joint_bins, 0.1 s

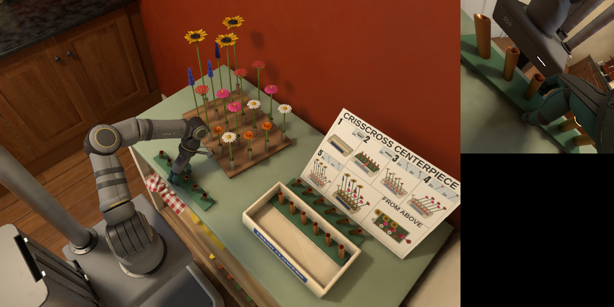R joints -77 60 -69 105 53 100 164, 321 155 12, 0 0 -100, -100 -3 0, 46, tips 13 11 104, 18 69 105, 4 70 105. Torso joints 540. Base. Camera 55 -422 1017, 38 44 -81, 75 -67 -1

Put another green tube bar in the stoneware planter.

127 126 126 128 126 130 129 98 128 128 128 128 128 128 128 128 128 128 128 128 128
